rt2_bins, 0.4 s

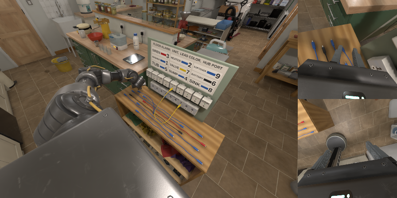R 391 -382 442, 0 0 -100, 0 -100 0, 110. L 541 676 115, 41 57 -71, 87 -48 12, 32. Base. Head 48 47. Camera 104 60 744, 46 51 -73, 74 -67 0

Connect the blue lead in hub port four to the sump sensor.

0 128 128 128 128 128 128 0 142 142 103 150 136 139 181 128 128 128 128 128
